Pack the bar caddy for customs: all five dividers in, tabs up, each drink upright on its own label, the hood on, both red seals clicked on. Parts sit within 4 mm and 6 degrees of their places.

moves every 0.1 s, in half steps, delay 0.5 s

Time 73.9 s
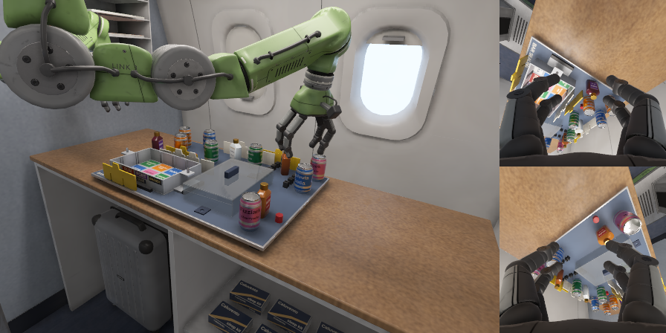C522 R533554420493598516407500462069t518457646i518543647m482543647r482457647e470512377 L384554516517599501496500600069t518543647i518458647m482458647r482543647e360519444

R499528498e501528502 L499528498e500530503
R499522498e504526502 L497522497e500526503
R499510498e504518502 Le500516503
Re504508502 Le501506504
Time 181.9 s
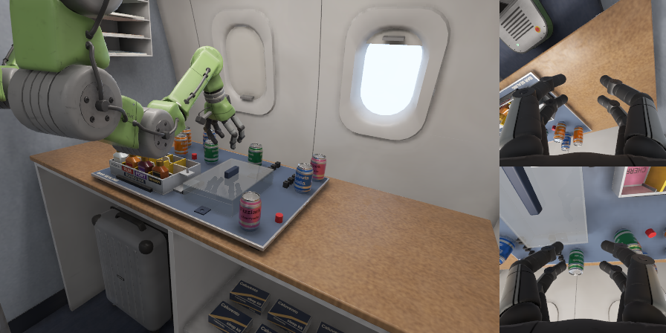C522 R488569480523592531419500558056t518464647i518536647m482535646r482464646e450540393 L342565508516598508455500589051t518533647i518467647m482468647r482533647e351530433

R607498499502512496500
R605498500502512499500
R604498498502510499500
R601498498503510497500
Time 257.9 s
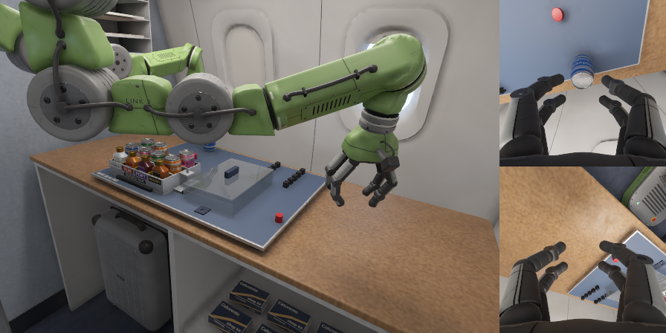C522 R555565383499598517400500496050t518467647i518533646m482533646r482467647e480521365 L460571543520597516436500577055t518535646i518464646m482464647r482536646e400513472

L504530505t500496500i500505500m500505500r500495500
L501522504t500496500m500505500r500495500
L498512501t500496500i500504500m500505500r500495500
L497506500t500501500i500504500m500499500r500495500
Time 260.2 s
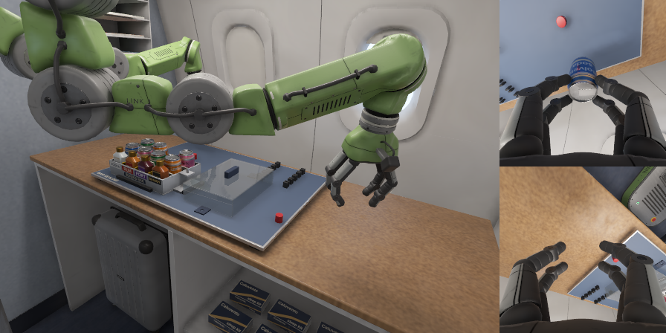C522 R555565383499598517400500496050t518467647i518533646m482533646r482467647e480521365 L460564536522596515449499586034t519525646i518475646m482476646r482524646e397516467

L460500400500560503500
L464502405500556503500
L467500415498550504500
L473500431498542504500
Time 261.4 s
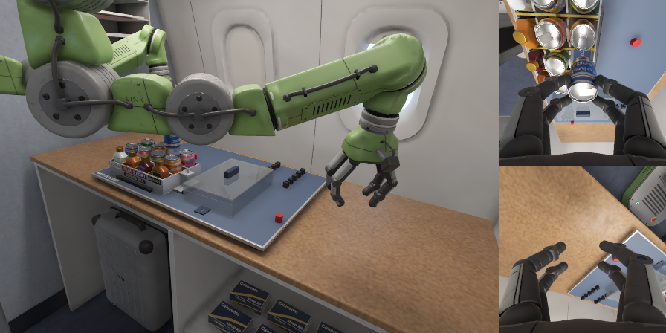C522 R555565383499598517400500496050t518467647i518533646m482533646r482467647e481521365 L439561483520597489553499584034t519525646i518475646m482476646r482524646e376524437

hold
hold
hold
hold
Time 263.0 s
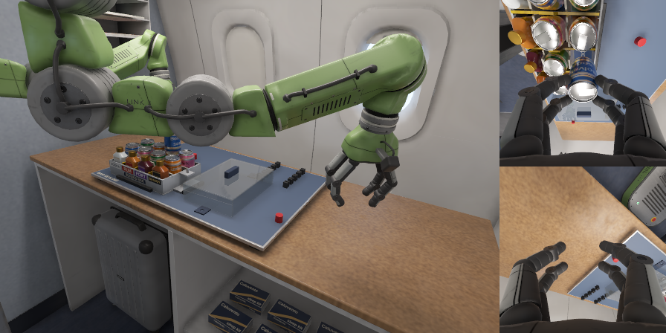C522 R555565383499599517400500496050t518467647i518533646m482533646r482467647e481522365 L440563483521597485554501584034t519525646i518475646m482476646r482524646e376525438

L497538500
L497536500i501523492m501523492r501477492
L499532498
L497524497
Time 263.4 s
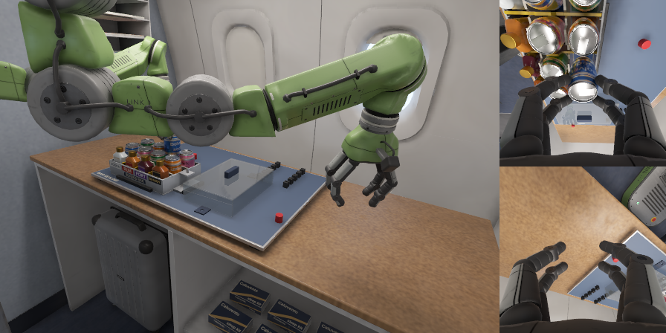C522 R555565383499598517400500496050t518467647i518533646m482533646r482467647e481522365 L439568483521597486554501584034t519525646i518475646m482476646r482524646e376528437

L496516498
L497508500
Li501523491m501522492r501477491
Li501523491m501522492r501477491
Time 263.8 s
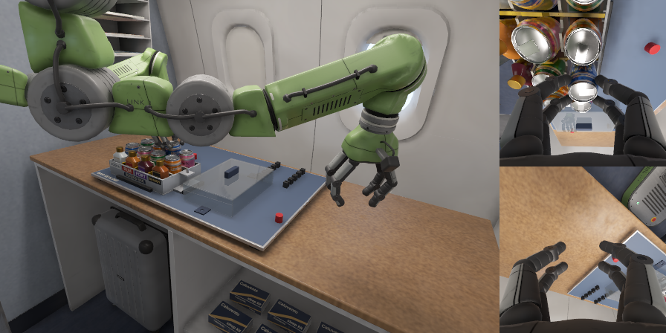C522 R555565383499599517400500496050t518467647i518533646m482533646r482467647e481522365 L440576483521597485554501584034t519525646i518475646m482476646r482524646e375532437

Li501523491m501522492r501477491
L496498498i501523491m501522492r501477491
Li501523491m501522492r501477491
R494498502500502500500t500503500i500498500m500497500r500503500 L497500500t499488497i501518495m501517495r501482495
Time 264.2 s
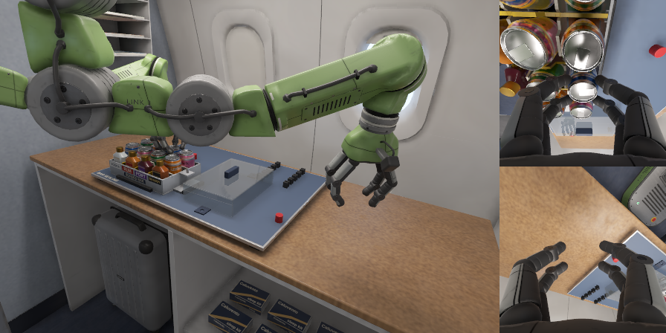C522 R555565383499598517400500496050t518467647i518533646m482533646r482467647e481522365 L440580483521597486554501584034t519525646i518475646m482476646r482524646e375534436

R477498522498506501500t500505500i500496500m500495500r500505500 Lt500496499i500506499m500506499r500494499
R458498543497510500500t500505500r500505500 L497500500t500501500i500499500m500499500r500501500
R441498561494514500500t500505500i500496500m500495500r500505500 Lt500501500i500499500m500499500r500501500
R430496572496516501500t500504500i500496500m500495500r500505500 Lt500502500i500498500m500499500r500501500
R427498578496516501500i500496500r500505500 L496492498t500502500i500498500m500498500r500502500
R427500578496518501500i500496500m500497500r500503500 L497480497t500505500i500495500m500494500r500505500
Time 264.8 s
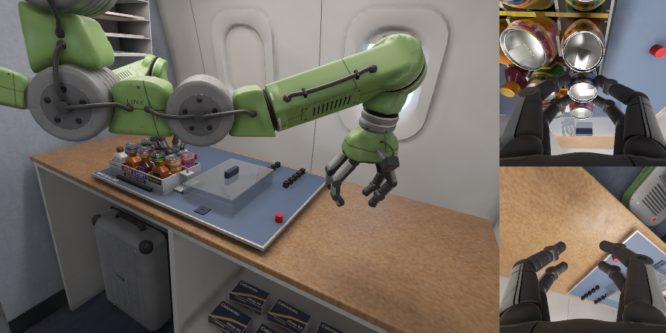C522 R555565384499598517400500496049t518468647i518533646m482533646r482467647e480522365 L440580483521597486554501584034t519525646i518475646m482476646r482524646e375534436

R427498578494518502500t500505499i500494499m500494499r500506499 L499466498t500505500i500494500m500493500r500506500
R424498578494518502500t500501500i500498500m500499500r500501500 L497460500t500503500i500496500m500495500
R427498578496518501500 L494454502
R427500578497518503500i500501501 L487450506500496500500r500501500
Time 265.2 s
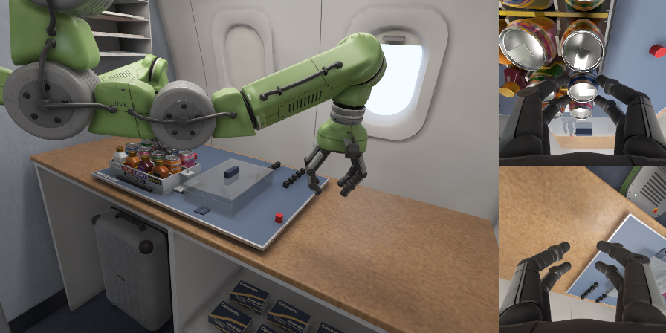C522 R543565396501599514400500506038t518474647i518528646m482527646r482473647e471525369 L440580483521597486554501584038t519527646i518473646m482474646r482527646e375534436

R427500578495516504500 L466448519500490500500
R424500578495516504500r500499500e483488523 L445450531501484502500e493484504
R425498579497518503500e485486526 L427464541501478504500i500499500
R427498578497518503500 L417482547501474504500
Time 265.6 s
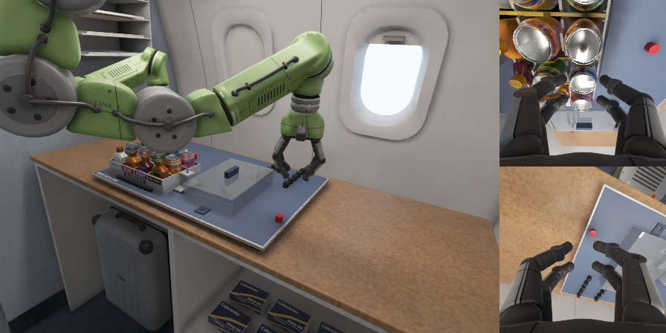C522 R528565413502600509402500520029t518478646i518523646m482522646r482478646e462529374 L439574483521597486554501584049t519532646i518468646m482468646r482532646e375532437

R429500577497518503500e493492535 L412494548501474504500e486498502
R432504571495516504500 L414498550501474504500
R442514562497514503500e496498535 L414500550501472504500
R455528549498512501500e496510527 L414500550501472504500
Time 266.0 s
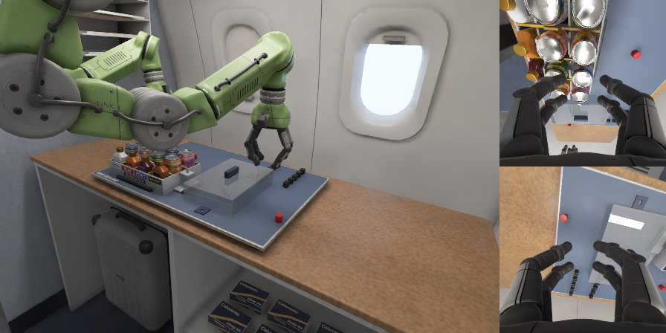C522 R512565430502600505405500532031t518477647i518524647m482523646r482477646e457529378 L433563487522597488548500588049t519532646i518468646m482467646r482533646e373527437

R472534526e496518514 L415500548501474504500e481494511
R488530508501502502500e498518504 L417498547502474506500e482490513
R496518501e500510500 L426498539502476506500
R499508498 L439498533501480504500
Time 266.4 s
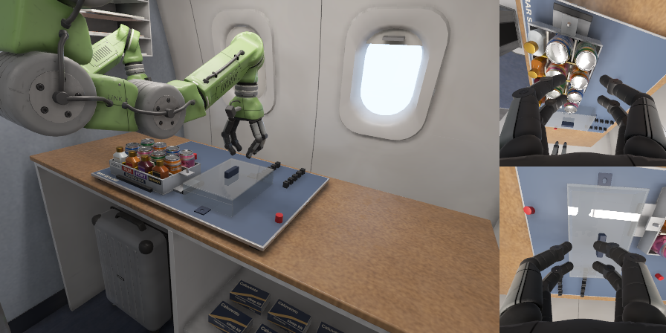C522 R497565447501600501410500545031t518477647i518524647m482524646r482476647e455527386 L415561498521597493530501596050t519532646i518467646m482467646r482533646e368526438

L452498527501486502500
L464500520501490502500
L481500508501494502500
hold
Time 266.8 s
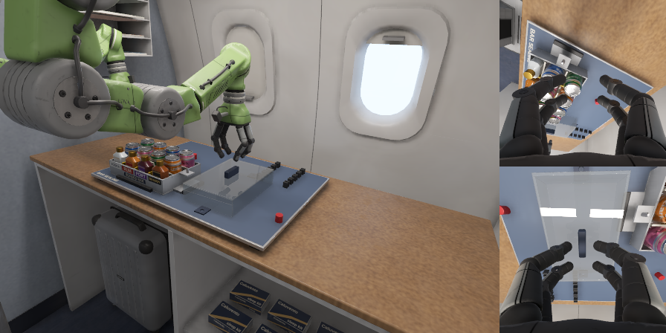C522 R490572454500600499413500550031t518477647i518524647m482524646r482476647e454529389 L396561509520598497509501600050t519532646i518467646m482467646r482533646e363525441

hold
L500498497
hold
R500500497500502500500
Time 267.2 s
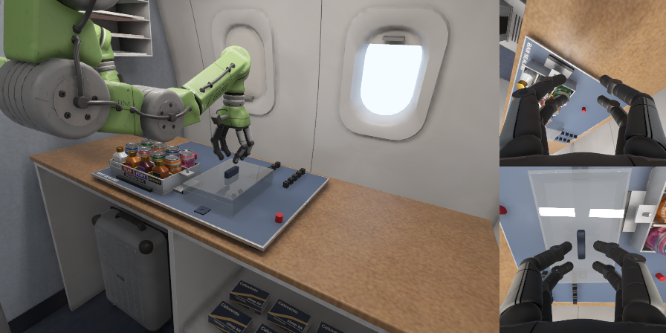C522 R490573454500600500413500550031t518477647i518524647m482524646r482476647e454530389 L385561516519598500497501600050t519532646i518467646m482467646r482533646e361525444

L500498497
hold
L502498499
R499498498
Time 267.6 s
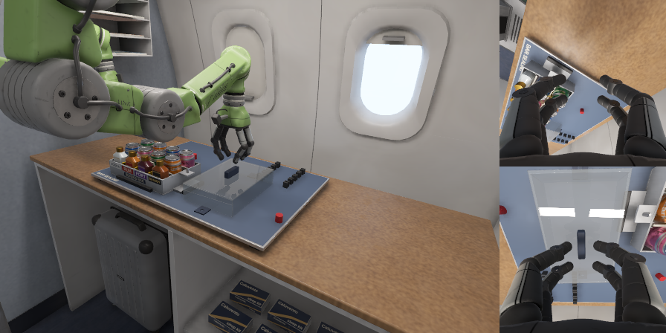C522 R490573454500600500413500549031t518477647i518524647m482524646r482476647e454530389 L384561516518598500497500600050t519532646i518467646m482467646r482533646e361525444

L500498497
hold
R500506497t500505500i500495500m500496500r500505500
R502518496
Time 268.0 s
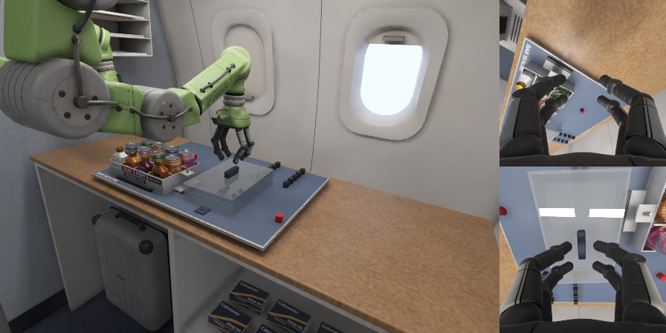C522 R490573454500600500414500550031t518477647i518524647m482524646r482476647e454530389 L384561516518598500497500600050t519532646i518467646m482467646r482533646e361525444

R502526496t500505500i500495500m500496500r500505500
R500532494t500505500i500495500m500496500r500505500
R499532496t500505500i500495500m500496500r500505500
R500528497t500505500i500495500m500496500r500505500
R500522497t500505500i500495500m500496500r500505500
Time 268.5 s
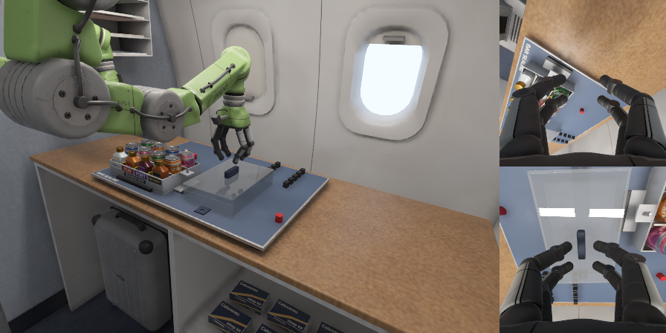C522 R490574454500600500414500550030t518478647i518523647m482523646r482477647e454530389 L385561516518598500497500600050t519532646i518467646m482467646r482533646e361525444

R499518498t501500500i500499500m500496500r500505500
R499510498m500495500r500501500
Rt500510496i500487495m500489496r500511495
Rt500519491i500475488m500478489r500523488
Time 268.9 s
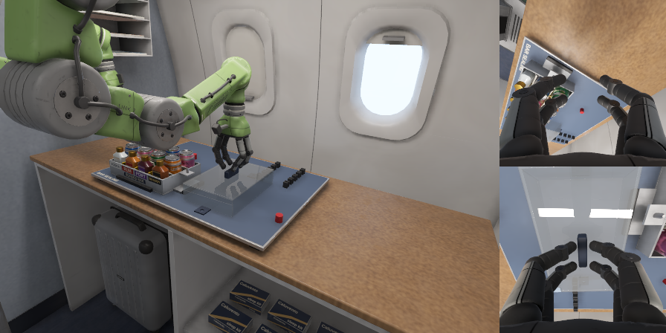C522 R490581454500600500414500550016t518485647i518517647m482518646r482483647e453534388 L385561516518598500497500600050t519532646i518467646m482467646r482533646e361525444

Rt500525488i500467482m500470483r500532482
Ri500468482
Rt500523488
R499496498r500530483
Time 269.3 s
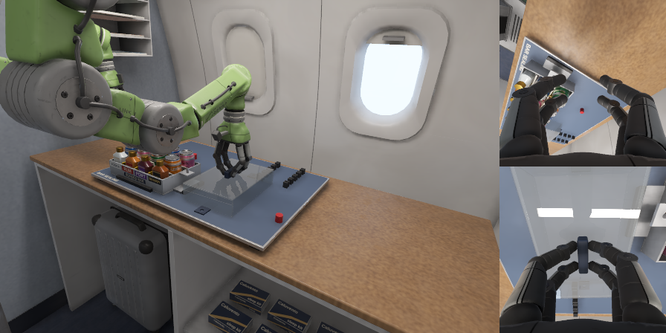C522 R491584454500600500414500550014t519485647i518516647m482515647r482486647e453536388 L385561516518598501497500600050t519532646i518467646m482467646r482533646e361525444

R499490498
R500474497
R500456497
R499438498502498499500
R493420501500496500500
